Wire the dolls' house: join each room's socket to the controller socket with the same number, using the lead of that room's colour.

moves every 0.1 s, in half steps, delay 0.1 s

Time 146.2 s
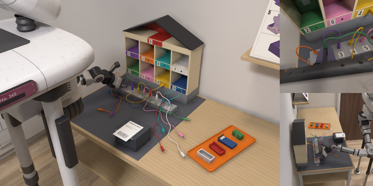C532 R476701597559555559571501429010e366676511

R455494497
R463506500
R479514501
R493516501
R503512497
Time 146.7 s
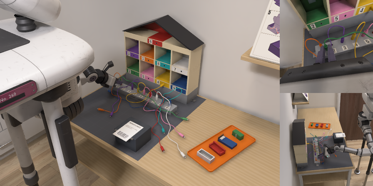C532 R469701596559555559571501429010e362675507

R513506490
R520502483
R527500479
R528500477
R530500476
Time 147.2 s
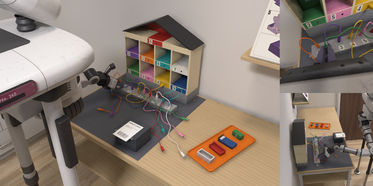C532 R472703593559555559571501429010e363678507

R530500476e510510507
R530500476
R528500477
R524500479
R520496480
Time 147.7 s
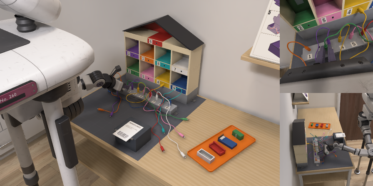C532 R479703587559555559571501429010e366682508

R507486484
R493476490
R472474494
R459478499
R469486500
